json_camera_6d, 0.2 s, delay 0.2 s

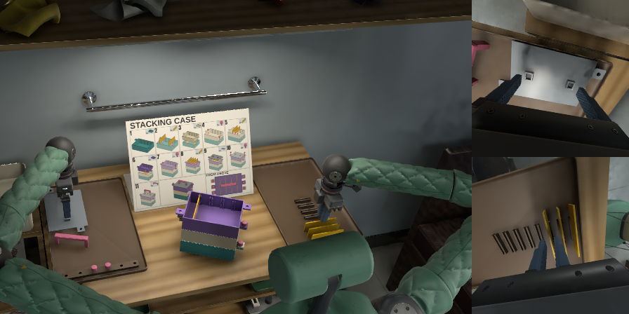R 284 193 2001, -11 76 64, 32 63 -70, 16. L -545 142 1948, -11 76 63, -32 -63 70, 109. Camera 1455, 11 -76 -64
{"right": {"position": [0.284, 0.193, 2.001], "rotation": [0.939, -0.126, 0.320, 0.324, 0.635, -0.702], "gripper": 0.016}, "left": {"position": [-0.545, 0.142, 1.948], "rotation": [-0.940, 0.126, -0.318, -0.324, -0.632, 0.705], "gripper": 0.109}}

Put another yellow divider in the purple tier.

{"right": {"position": [0.282, 0.213, 2.018], "rotation": [0.939, -0.125, 0.320, 0.323, 0.635, -0.702], "gripper": 0.016}, "left": {"position": [-0.545, 0.142, 1.948], "rotation": [-0.940, 0.127, -0.318, -0.324, -0.632, 0.704], "gripper": 0.109}}
